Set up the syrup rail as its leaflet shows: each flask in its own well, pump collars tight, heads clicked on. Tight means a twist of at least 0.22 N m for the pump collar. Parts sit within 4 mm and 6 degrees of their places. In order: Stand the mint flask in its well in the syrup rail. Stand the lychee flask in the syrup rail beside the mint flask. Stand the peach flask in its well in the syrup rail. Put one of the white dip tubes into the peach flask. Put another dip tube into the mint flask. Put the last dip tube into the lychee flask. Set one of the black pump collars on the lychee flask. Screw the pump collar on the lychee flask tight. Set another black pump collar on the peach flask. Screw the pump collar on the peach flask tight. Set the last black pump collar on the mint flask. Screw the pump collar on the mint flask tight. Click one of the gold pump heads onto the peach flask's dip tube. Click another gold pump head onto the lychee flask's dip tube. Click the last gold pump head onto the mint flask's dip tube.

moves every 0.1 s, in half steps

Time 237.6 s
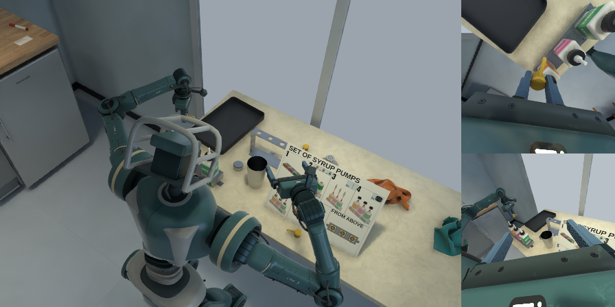C548 R548747457480523595598503520110e579801377 L457802571500600500479500402027e391762537

L491496491500538500500
L489496492500538500500
L490496493500538500500
L490496493500536500500
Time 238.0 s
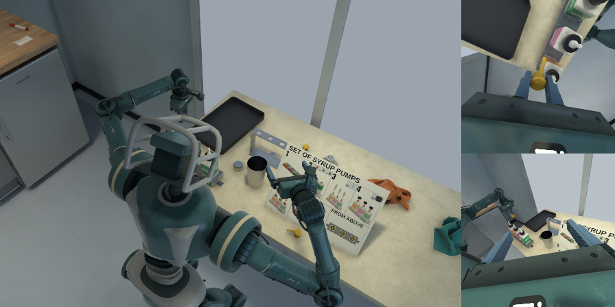C548 R548747457480523595598503520110e579801377 L455801569500600501452501412027e389762536

L490496493499536498500
L489496492497538499500
L490496493498538501500
L490496493500538500500
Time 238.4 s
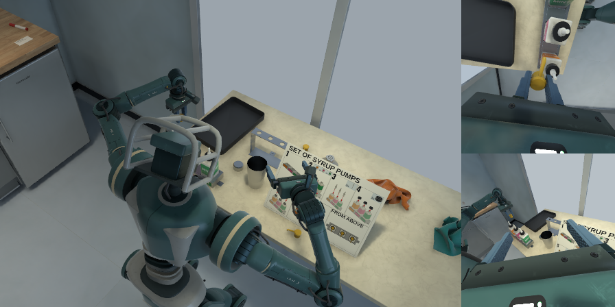C548 R548747457480523595598503520110e579801377 L453800568500600500433500426027e387762535

L489496492500538500500e485494492
L489498492500538500500
L490496493500536500500
L490498493500538500500
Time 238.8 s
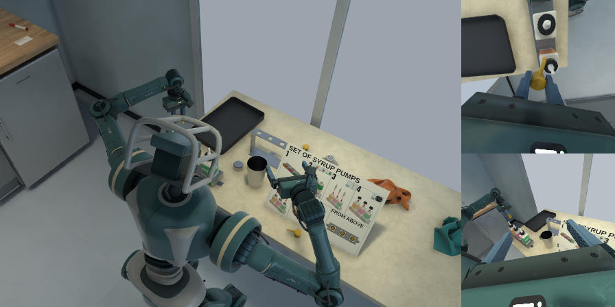C548 R548747457480523595598503520110e579801377 L451800566500600501413501451027e385762534

L489498492500538500500
L489498492500538500500
L490498493500538500500
L490498493500538500500
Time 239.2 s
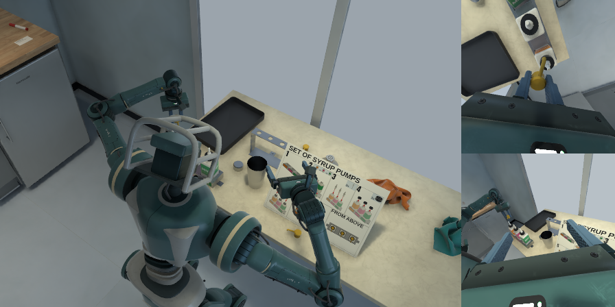C548 R548747457480523595598503520110e579801377 L448799564500600501402500478027e382762533

L489498492500536500500
L489500492500536500500
L490500493500538500500
L490502493500538500500
